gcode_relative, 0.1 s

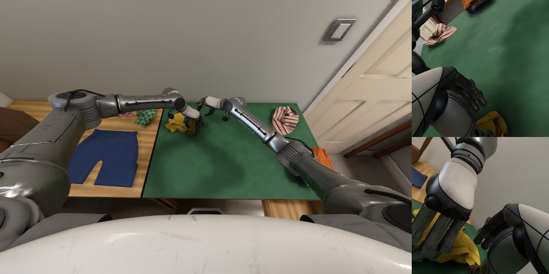R 720 20 887, 22 41 -88, 41 78 47, 34, tips 14 26 134, 25 76 136, 7 76 135, -11 76 131. L 632 79 846, 0 11 -99, 0 99 11, 38, tips 14 -24 134, 25 -77 135, 7 -78 135, -11 -78 131. Base. Head 0 56. Camera 128 0 1498, 55 0 -83, 0 -100 0

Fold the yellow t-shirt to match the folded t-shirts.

T1 G91 G1 X0.0 Y0.0 Z0.0 A0.0 B0.0 C0.0 S34.2
T2 G91 G1 X0.1 Y-0.2 Z-4.6
